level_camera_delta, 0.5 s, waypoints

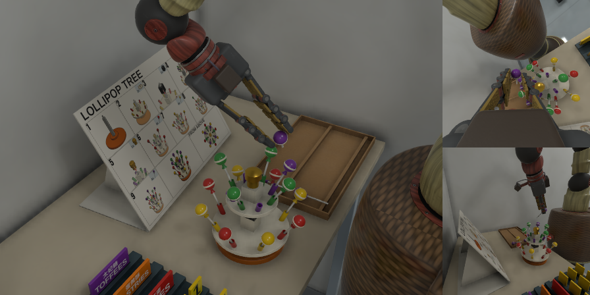R 92 497 730, 66 75 -1, -66 57 -48, 26. Base. Camera 788, 0 59 81, 100 0 0

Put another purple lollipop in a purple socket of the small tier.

R480537440473465507494 B500500500
